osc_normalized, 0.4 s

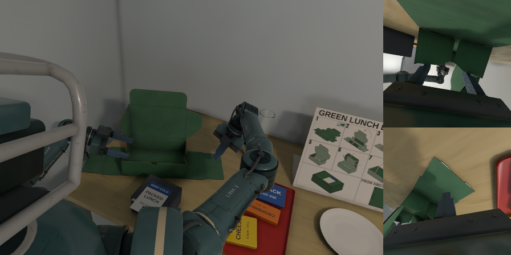R 566 -390 57, -7 36 -93, -60 -76 -25, 0. L 561 -57 73, 1 -95 -31, 100 2 -1, 76. Base. Camera -162 -225 719, 80 -6 -59, -1 -100 9

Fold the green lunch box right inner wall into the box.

[0.009, -0.207, 0.003, -0.374, -0.318, 0.602, 1.00, 0.000, 0.000, 0.000, 0.000, 0.000, 0.000, -0.38, 0.000, 0.000, 0.000]
